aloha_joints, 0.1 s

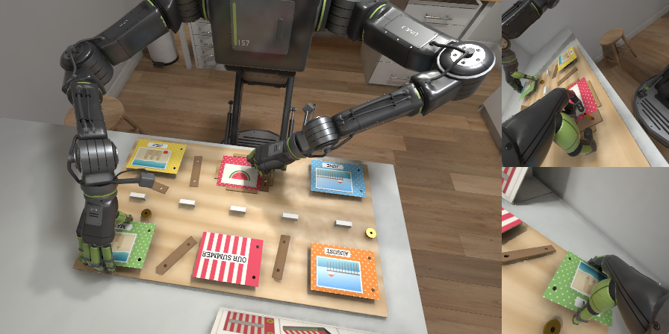R joints 73 41 -76 76 54 -62 41, 641 -256 37, -2 0 -100, 100 -4 -2, 96, tips 7 -4 124, 21 114 120, 4 111 125, -13 115 119, -28 113 96. L joints 96 42 -115 113 107 -35 -31, 381 62 21, -4 -2 -100, -4 100 -1, 21, tips 17 -22 107, 17 -72 108, 6 -44 67, -10 -41 59, -22 -41 53. Torso joints 329. Base. Camera 777 59 636, -54 -6 -84, -14 99 2
[1.667, 0.741, -2.008, 1.967, 1.874, -0.604, -0.548, 0.22, 0.017, -0.022, 0.107, 0.017, -0.072, 0.108, 0.006, -0.044, 0.067, -0.010, -0.041, 0.059, -0.022, -0.041, 0.053, 1.282, 0.714, -1.321, 1.327, 0.948, -1.078, 0.723, 1.00, 0.007, -0.004, 0.124, 0.021, 0.114, 0.120, 0.004, 0.111, 0.125, -0.013, 0.115, 0.119, -0.028, 0.113, 0.096, 0.329, 0.000, 0.000, 0.000]

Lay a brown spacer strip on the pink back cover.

[1.707, 0.747, -2.014, 1.980, 1.906, -0.616, -0.549, 0.23, 0.017, -0.021, 0.107, 0.017, -0.073, 0.108, 0.006, -0.044, 0.072, -0.010, -0.040, 0.064, -0.022, -0.040, 0.056, 1.314, 0.720, -1.308, 1.350, 0.965, -1.122, 0.721, 0.90, 0.006, 0.006, 0.126, 0.021, 0.111, 0.122, 0.004, 0.109, 0.125, -0.013, 0.112, 0.120, -0.028, 0.113, 0.097, 0.330, 0.000, 0.000, 0.000]
